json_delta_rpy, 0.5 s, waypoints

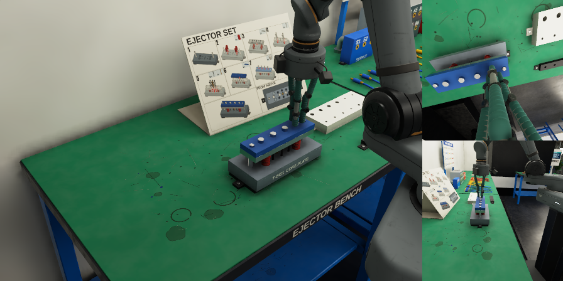R 467 -240 128, -1 -1 -100, 23 -97 1, 15. Base. Camera 92 699 722, 47 -68 -56, -82 -57 0

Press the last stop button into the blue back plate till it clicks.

{"arm": {"position": {"x": 6.4, "y": 2.7, "z": -2.1}, "rotation": {"roll": 0.2, "pitch": -0.1, "yaw": 0.1}, "grip": 0.06}}
